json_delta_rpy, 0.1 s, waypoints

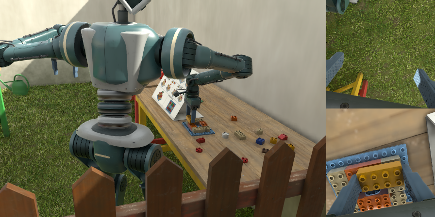R 427 -170 55, 0 2 -100, 81 59 1, 63. L 199 432 283, 0 0 -100, -1 100 0, 110. Base. Camera -900 -515 653, 87 33 -37, 36 -93 2

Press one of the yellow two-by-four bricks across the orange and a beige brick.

{"right": {"position": {"x": 3.1, "y": 0.3, "z": -1.0}, "rotation": {"roll": 0.0, "pitch": 0.0, "yaw": 0.5}, "grip": 0.49}, "left": {"rotation": {"roll": -0.2, "pitch": -0.2, "yaw": -0.4}}, "base": {"forward": 0.2, "left": 0.0, "turn_left": 0.1}}
